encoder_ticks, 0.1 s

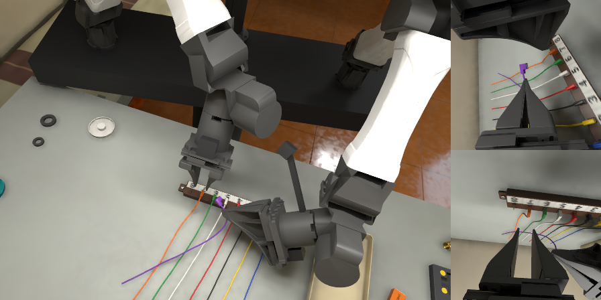R joints 49 30 101 29 122 53, 391 -13 64, 59 -13 -79, 18 98 -2, 20. L joints 13 43 100 13 36 74, 448 40 78, 4 -84 -54, -73 34 -59, 0. Camera 675 -2 601, -56 4 -83, -10 99 11
2605,2387,3194,2381,3438,2654,20,2200,2539,3190,2199,2454,2888,0

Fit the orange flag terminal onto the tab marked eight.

2608,2398,3218,2344,3439,2664,20,2200,2539,3190,2199,2454,2888,0
